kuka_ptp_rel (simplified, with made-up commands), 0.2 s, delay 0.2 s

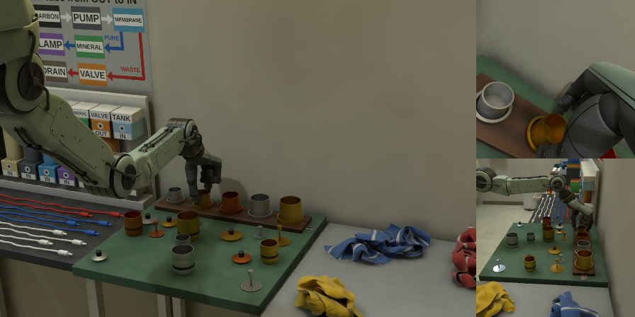R joints -17 39 55 -2 -58 4, 798 226 55, 0 0 -100, 98 22 0, 28, tips 19 23 149, 20 86 150, 9 54 76, -13 52 67. Torso joints 672. Base. Camera -595 -1107 895, 71 61 -36, 64 -77 -4

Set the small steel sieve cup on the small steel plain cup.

PTP_REL {A1 0.25, A2 -3.06, A3 8.66, A4 -0.24, A5 -5.51, A6 0.30}
GRIP(40.4)
SET_middle({middle_x -1.0, middle_y -0.1, middle_z 3.7})
SET_ring({ring_x 0.1, ring_y -0.8, ring_z 3.3})
